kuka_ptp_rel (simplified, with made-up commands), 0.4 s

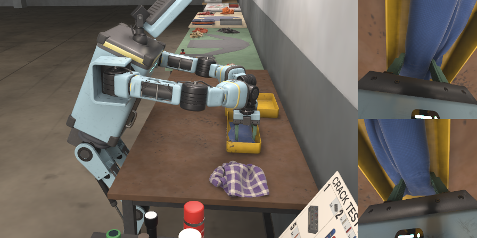R joints 112 22 -97 74 -91 81 -37, 587 -126 19, 0 0 -100, 100 0 0, 63. L joints 104 8 -82 64 77 -90 -35, 588 29 19, 0 0 -100, -100 0 0, 63. Torso joints 416. Base. Camera 493 -1640 701, -12 92 -37, 99 12 -1

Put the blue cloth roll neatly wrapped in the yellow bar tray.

R: PTP_REL {A1 0.10, A2 0.99, A3 -0.08, A4 2.51, A5 -0.25, A6 -0.05, A7 1.53}
R: GRIP(56.6)
L: PTP_REL {A1 -0.17, A2 0.78, A3 0.03, A4 2.41, A5 -0.13, A6 -0.47, A7 1.57}
L: GRIP(56.7)
